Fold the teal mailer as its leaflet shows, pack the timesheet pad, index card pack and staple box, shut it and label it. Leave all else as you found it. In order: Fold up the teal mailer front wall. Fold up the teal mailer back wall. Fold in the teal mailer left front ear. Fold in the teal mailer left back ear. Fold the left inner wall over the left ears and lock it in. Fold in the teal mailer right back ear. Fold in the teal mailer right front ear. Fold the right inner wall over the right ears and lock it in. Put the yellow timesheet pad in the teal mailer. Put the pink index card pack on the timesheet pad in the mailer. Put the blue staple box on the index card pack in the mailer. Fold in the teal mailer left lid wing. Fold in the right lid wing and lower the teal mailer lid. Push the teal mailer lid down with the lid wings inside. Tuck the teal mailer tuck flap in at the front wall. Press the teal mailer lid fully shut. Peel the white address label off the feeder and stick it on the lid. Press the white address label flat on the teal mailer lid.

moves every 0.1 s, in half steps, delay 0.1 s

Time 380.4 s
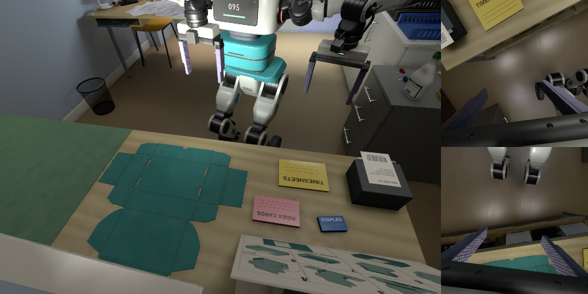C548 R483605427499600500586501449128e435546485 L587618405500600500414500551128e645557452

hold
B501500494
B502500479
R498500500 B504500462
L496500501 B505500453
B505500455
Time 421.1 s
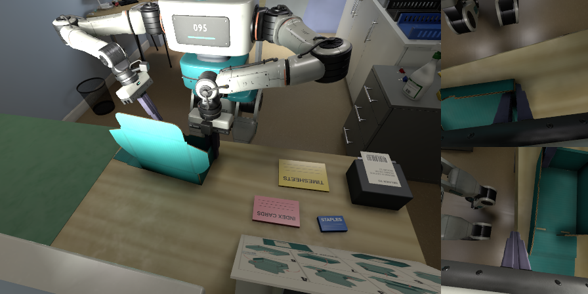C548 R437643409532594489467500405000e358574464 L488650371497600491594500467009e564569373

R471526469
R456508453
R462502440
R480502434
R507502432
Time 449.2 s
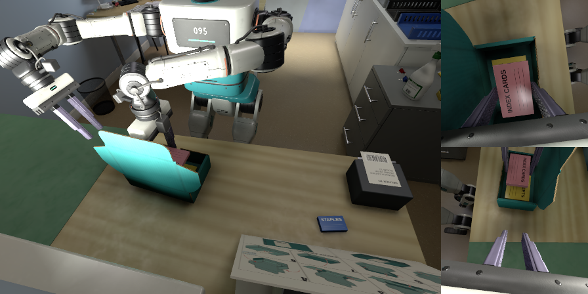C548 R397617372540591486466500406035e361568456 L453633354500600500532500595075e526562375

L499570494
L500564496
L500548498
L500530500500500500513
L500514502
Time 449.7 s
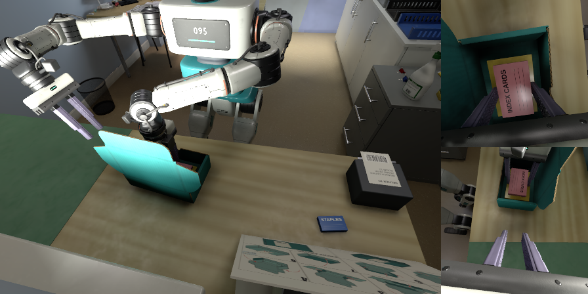C548 R397617372540591486466500406035e361568456 L453648353500600500532500595075e525571374

hold
L500500500
hold
hold
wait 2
L502456502e504468502
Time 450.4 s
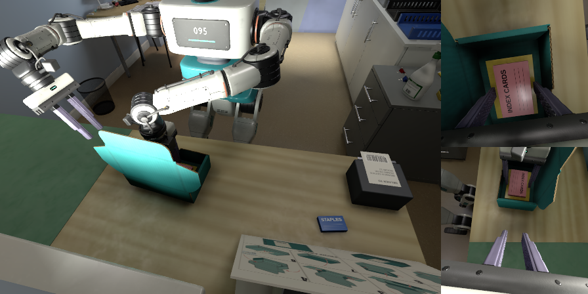C548 R397617372540591486466500406035e361568456 L453649353500600500532500595088e525571374

L506412505
L524408500
L549428495500500500496
L586452484
L613472477500500500485e605480490
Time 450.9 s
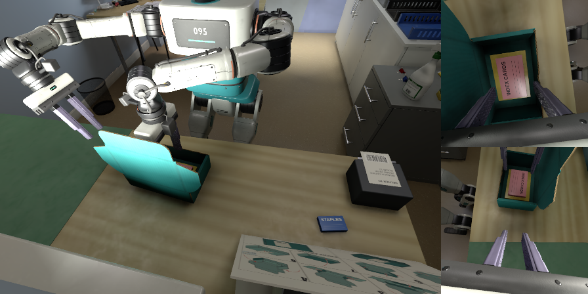C548 R397617372540591486466500406035e361569456 L461629353499600499532501595088e537560373

L625488472e613490497
L626498470502500498477e608500505
L626504468e601506512
L622504468e599508520
L614508463500496498500e584508522
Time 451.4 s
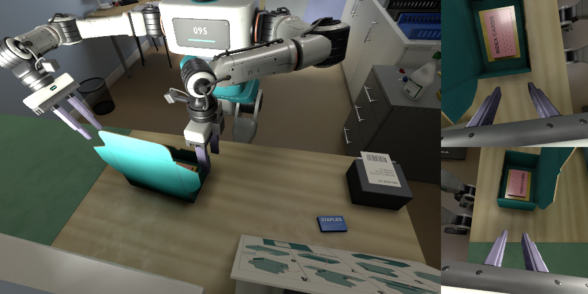C548 R397617372540591486466500406035e361569456 L496627345500600500532500595064e568560375

L607512454500490498500
L603516450500488498500
L602518448500488500497
L602520448500486500497
L602520448500486498500e531508515
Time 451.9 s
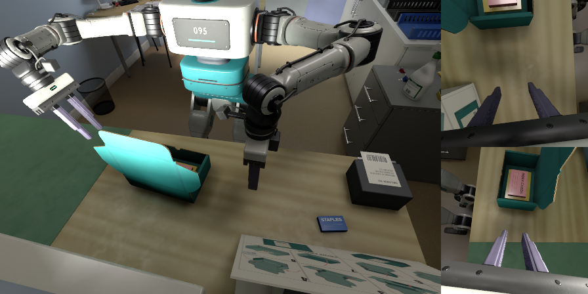C548 R397617372540591486466500406035e361568456 L526631331499600500523500597063e584564381

L600518446500486498500
L600516446498486500500
L602520448498488500500
L600520448498488498500
L600518446498486498500e494510495
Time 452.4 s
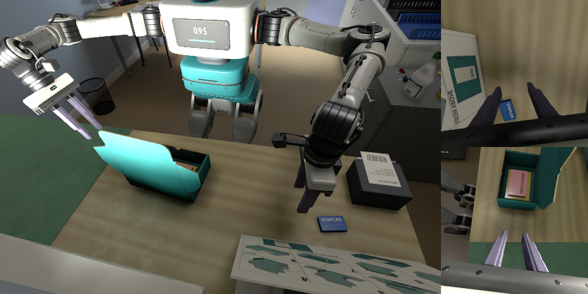C548 R397617372540591486466500406035e361568456 L554637317499600501510500599061e589568383

L593516451498488498500e485504488
L557510469498492498500e487502491
Le496502498
hold
hold
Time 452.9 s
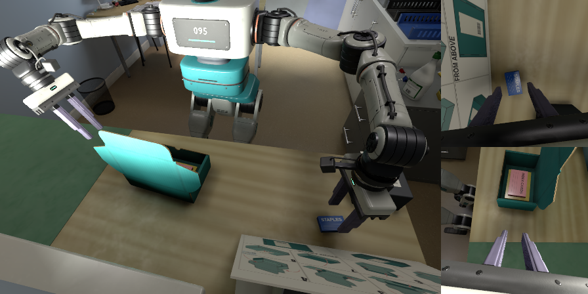C548 R397617372540591486466500406035e361569456 L570640308500600500503500600061e586569382

L496532498500498500500
L494560497500496500495
L496558498
L498538498
L498518500
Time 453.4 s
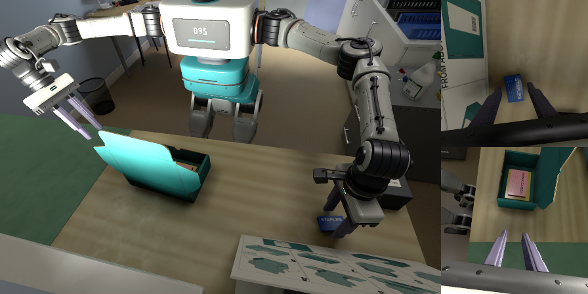C548 R397617372540591486466500406035e361569456 L569650308500600500501500600056e585574381

hold
L500500500
L500500500500500500480
L500500500
hold
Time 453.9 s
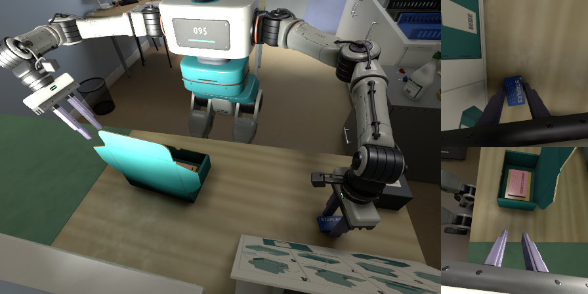C548 R397617372540591486466500406035e361569456 L569652308500600500501500600039e585574381

hold
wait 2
L500464500
L496428502
L479424512500502500500
L457440524500506500500e509468507
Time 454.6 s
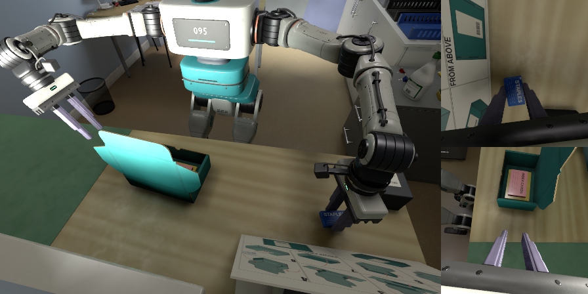C548 R397617372540591486466500406035e361569456 L567640309500600500502500600039e587570382

L428458541500510500500e511470509
L400472554500514500500
L389480561502516500500
L389482561502516502500
L389482561502514502500e479484490
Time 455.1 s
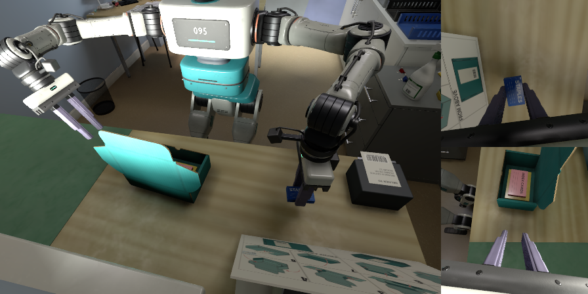C548 R397617372540591486466500406035e361569456 L541632324500600499515501599039e587565383

L387480561502514500500e467482485
L387480561502516500500e460484482
L388484559502516502500e452486479
L390488551500512502500e442484478
L391494545500508500500e432486477
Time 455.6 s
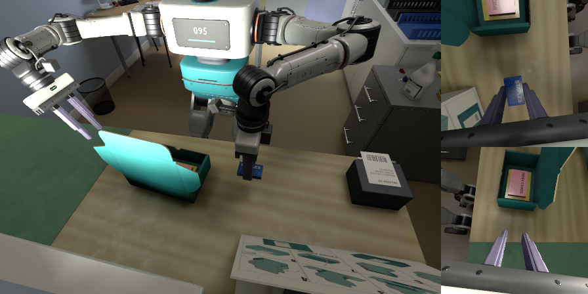C548 R397617372540591486466500406035e361569456 L510627340500600499528501596039e575560378

L392502536502506500500e422494476
L393508528e416498480
L393510526500502502500e415498486
L393510526500502502500
L393510526
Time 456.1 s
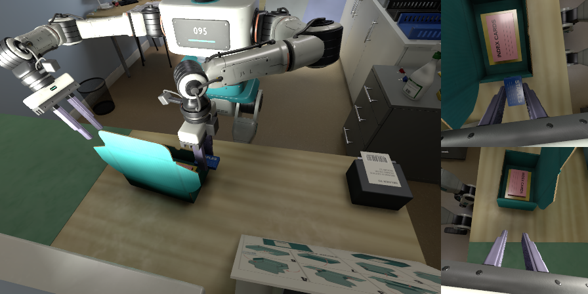C548 R397617372540591486466500406035e361568456 L480628349500600500531500595039e550559373

L393510526500502500500
L393510526e401506510
L401510524500502502500e408502517
L440504514e447506511
L481500504e486502503
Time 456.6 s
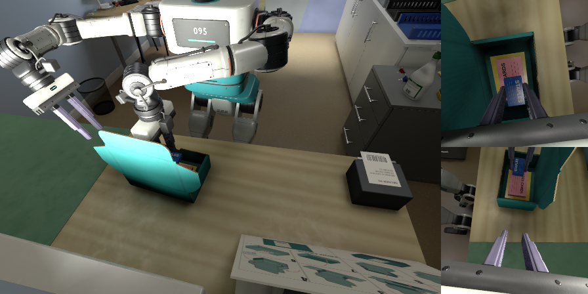C548 R397617372540591486466500406035e361568456 L454631355501600501533499595039e526561375

hold
hold
hold
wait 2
L500498500
hold
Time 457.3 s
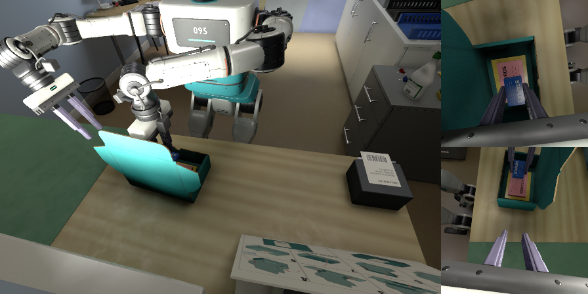C548 R397617372540591486466500406035e361568456 L454631355500600500533500595039e526561375

hold
hold
L501538494
L499574490
L499572494
L500548498498502500513
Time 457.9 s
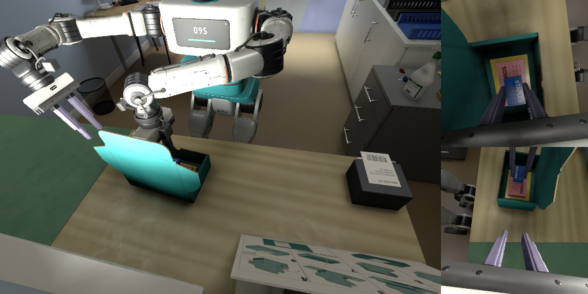C548 R397617372540591486466500406035e361568456 L454641354500600501533499595039e525567374

L500524500
hold
L500500500
hold
hold
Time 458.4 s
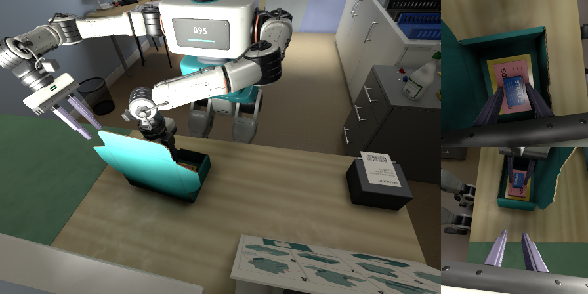C548 R397617372540591486466500406035e361568456 L454646354500600500533500594052e525569374

hold
hold
R505474490497500508500 L502458504
R510446481497500514500 L508416505e512452503
R514434479496500518500 L526400501e526442503
R512438479496502518500 L543404494502500500497e540452500
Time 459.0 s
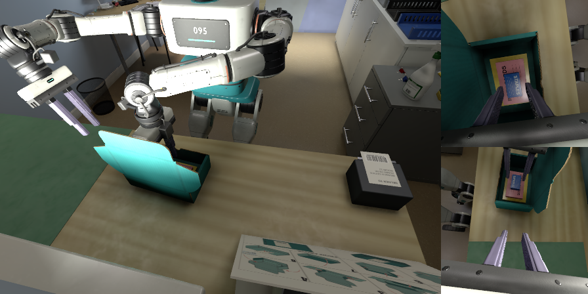C548 R399608369532593484466495406035e364563452 L456631354500600499533501594052e529561374

R510438479496502518500 L556410485e550456501
R512438479496500518500 L566414478
R514440477496500516500 L575422471500500498491
R516444477496502516500 L580430466500500498485
R520452476496502516500 L578436462
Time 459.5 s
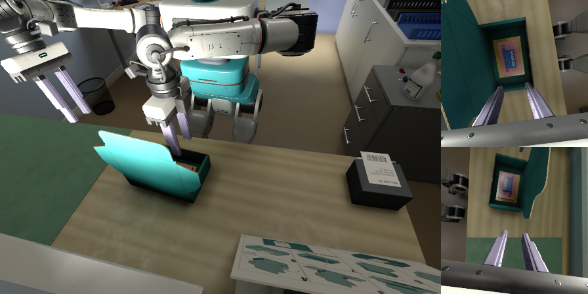C548 R403591363516597480467486407035e371552444 L475608347500600500533500594048e544551375

R529462473497500514500 L569442457500500500488e537476508
R537474470499500512500 L540464444
R545484468501502512500 L511486431
R548490467501502510500 L489502425
R549494469499502510500 L481506424
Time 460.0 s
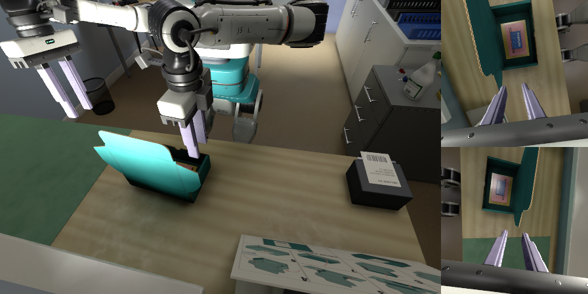C548 R414584355504598480468482407035e384545433 L484599331499600501533499594036e542549375

R549496469499502510500 L485504448
R554496467501502508500 L494504479
R558494466501502508500
R556494465501502510500
R537496475499500508500
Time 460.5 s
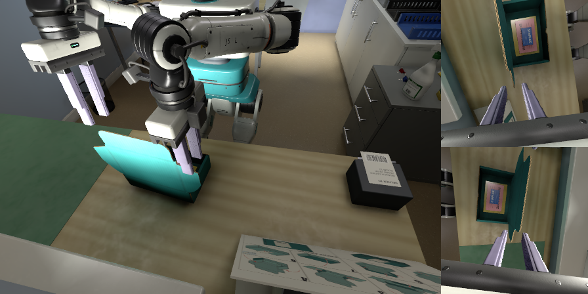C548 R429582345495598481467480408035e402541423 L482600324500600500533500594036e533551376

hold
R500500500
R500500500
R502500498500500500500
R499518494 L498520500
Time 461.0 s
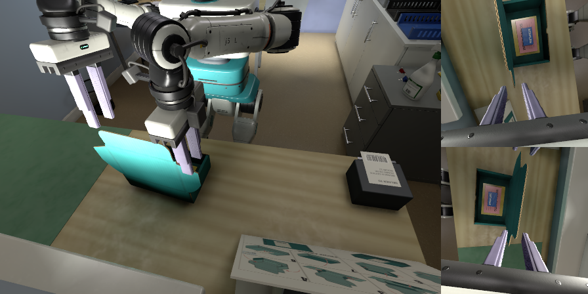C548 R430582344493598480468479408035e405541422 L482600324500600500533500594036e533551376

R493544489 L498548500500498500500
R491560485 L496564500e517522490
R491562485500500500482 L496564500500500500464
R493540491 L498544502500500500500
R496516498
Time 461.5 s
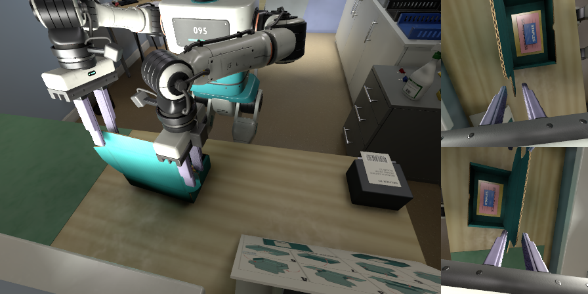C548 R428595341493598480468479408035e402547420 L481614324500600500533500595036e537556374

R500502500 L500500500
hold
hold
R502500500500498500493
R504500504 L502500502
